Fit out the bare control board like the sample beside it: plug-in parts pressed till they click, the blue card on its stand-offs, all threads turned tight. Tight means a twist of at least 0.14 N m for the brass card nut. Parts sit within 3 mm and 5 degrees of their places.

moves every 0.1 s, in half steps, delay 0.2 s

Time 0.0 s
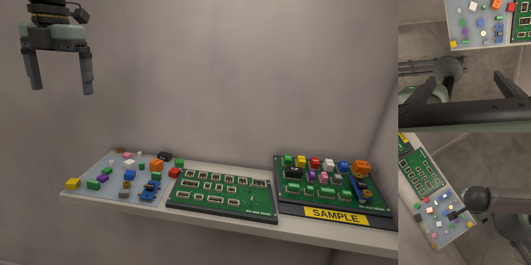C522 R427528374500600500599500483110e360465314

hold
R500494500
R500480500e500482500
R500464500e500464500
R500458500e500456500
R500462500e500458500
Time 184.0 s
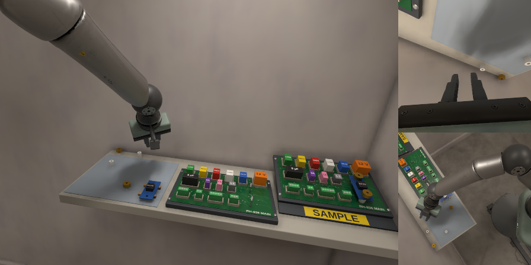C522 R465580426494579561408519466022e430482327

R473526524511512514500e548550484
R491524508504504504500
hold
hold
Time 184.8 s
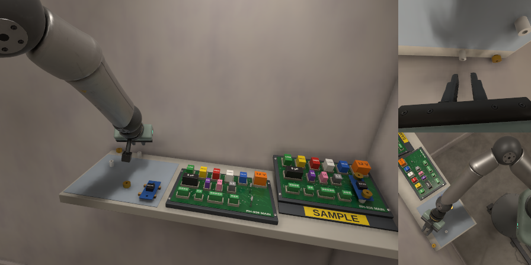C522 R451586438493564576400500491022e442494322

R501530499
R500536500501500501500
R499534501
R500528500
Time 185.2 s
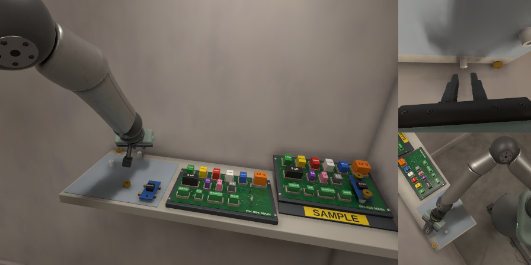C522 R451591437493564576400500491022e444497321

R499518499
hold
hold
hold
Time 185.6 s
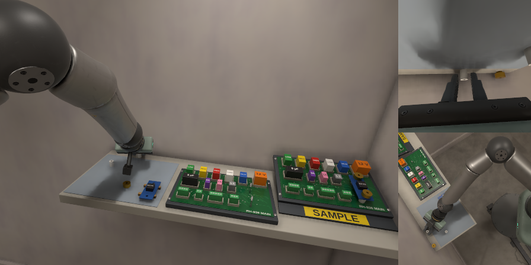C522 R451596437493564577400500491022e448504321

R500500500500500500477
hold
hold
hold
hold
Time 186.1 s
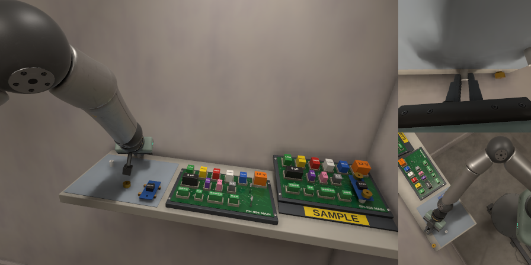C522 R451596437493564577400500491012e448504321

hold
R500478500
R503456500
R507442496
R519440490499502501500
R549456473499504501500
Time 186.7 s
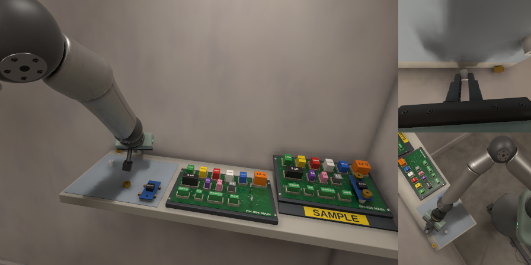C522 R451591437493564577400500491012e446499321

R576478457500506500500
R591492448500510500500
R593498446499510499500
R591500448499510499500
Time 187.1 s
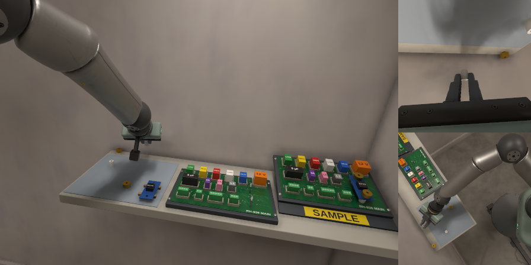C522 R461582432495564576400499494012e440491318

R593502446500510500500
R593502446500510500500
R594500448500510500500e516516479
R594500448500510500500e517520480
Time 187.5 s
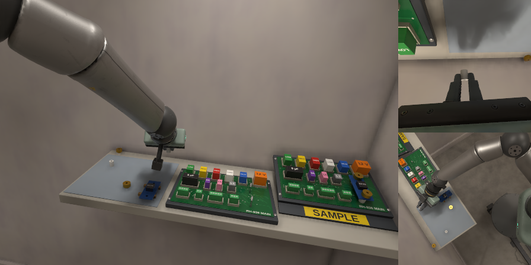C522 R482581419501565576400499502012e442491312

R593502446500510500500e517522483
R591500448500510500500
R593500446501510499500
R594500448501510499500
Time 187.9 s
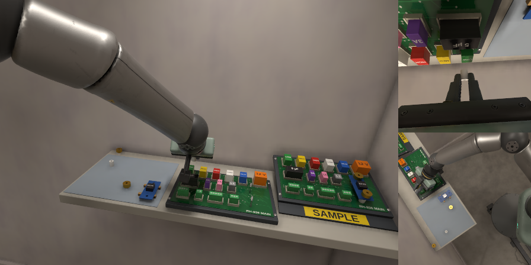C522 R503582408506565576400499509012e446496308

R594500448500510500500
R591500448500510500500
R589502448501510499500
R571506459501508499500
